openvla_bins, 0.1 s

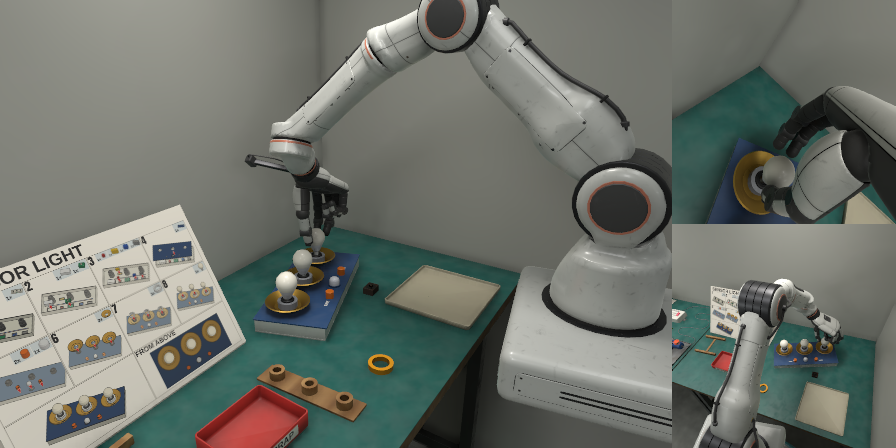R -51 21 1245, 2 93 37, 41 -35 85, 52, tips 21 30 176, 34 102 178, 8 104 178, -14 57 93, -30 56 83. Base. Camera 594, -1 -93 -37

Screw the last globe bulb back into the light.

128 128 128 128 96 115 96 129 129 128 128 128 128 128 127 128 128 128 128 128 128 128 128 128 128
